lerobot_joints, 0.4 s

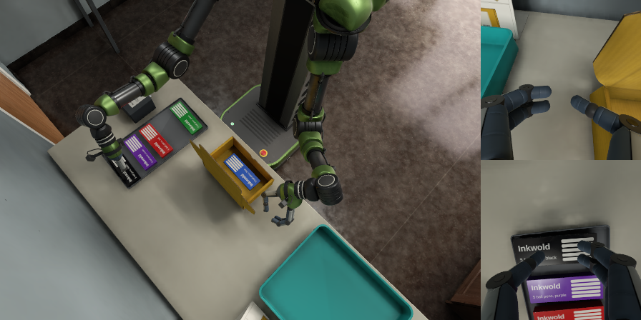R joints -4 49 56 38 -89 99, 772 -104 853, 17 -1 -98, -7 -100 0, 49, tips 0 -33 146, 12 33 147, -12 33 147. L joints 47 10 117 68 -114 62, 514 438 902, 72 -2 -69, -2 -100 1, 26, tips 0 22 130, 12 -21 130, -12 -22 130. Torso joints 498. Base. Camera 708 470 1943, -24 -22 -94, -72 70 2
{"right_j1.pos": -4.3, "right_j2.pos": 48.8, "right_j3.pos": 56.5, "right_j4.pos": 38.1, "right_j5.pos": -88.9, "right_j6.pos": 99.4, "right_grip.pos": 39, "right_thumb_x.pos": 0.0, "right_thumb_y.pos": -33.4, "right_thumb_z.pos": 145.6, "right_index_x.pos": 11.5, "right_index_y.pos": 33.4, "right_index_z.pos": 146.7, "right_middle_x.pos": -11.5, "right_middle_y.pos": 32.9, "right_middle_z.pos": 146.7, "left_j1.pos": 47.1, "left_j2.pos": 10.3, "left_j3.pos": 117.3, "left_j4.pos": 67.7, "left_j5.pos": -114.2, "left_j6.pos": 62.2, "left_grip.pos": 21, "left_thumb_x.pos": 0.0, "left_thumb_y.pos": 22.2, "left_thumb_z.pos": 129.9, "left_index_x.pos": 11.5, "left_index_y.pos": -21.0, "left_index_z.pos": 130.4, "left_middle_x.pos": -11.5, "left_middle_y.pos": -21.7, "left_middle_z.pos": 130.5, "t1.pos": 497.8, "forward.pos": 0.0, "left.pos": 0.0, "turn_left.pos": 0.0}

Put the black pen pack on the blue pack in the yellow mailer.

{"right_j1.pos": -4.3, "right_j2.pos": 48.7, "right_j3.pos": 56.5, "right_j4.pos": 38.1, "right_j5.pos": -88.9, "right_j6.pos": 99.5, "right_grip.pos": 28, "right_thumb_x.pos": 0.0, "right_thumb_y.pos": -25.5, "right_thumb_z.pos": 145.6, "right_index_x.pos": 11.5, "right_index_y.pos": 25.7, "right_index_z.pos": 146.7, "right_middle_x.pos": -11.5, "right_middle_y.pos": 25.1, "right_middle_z.pos": 146.7, "left_j1.pos": 47.1, "left_j2.pos": 10.3, "left_j3.pos": 117.4, "left_j4.pos": 67.7, "left_j5.pos": -114.2, "left_j6.pos": 62.2, "left_grip.pos": 21, "left_thumb_x.pos": 0.0, "left_thumb_y.pos": 22.1, "left_thumb_z.pos": 129.9, "left_index_x.pos": 11.5, "left_index_y.pos": -20.9, "left_index_z.pos": 130.7, "left_middle_x.pos": -11.5, "left_middle_y.pos": -22.0, "left_middle_z.pos": 131.0, "t1.pos": 497.8, "forward.pos": 0.0, "left.pos": -0.1, "turn_left.pos": 0.0}
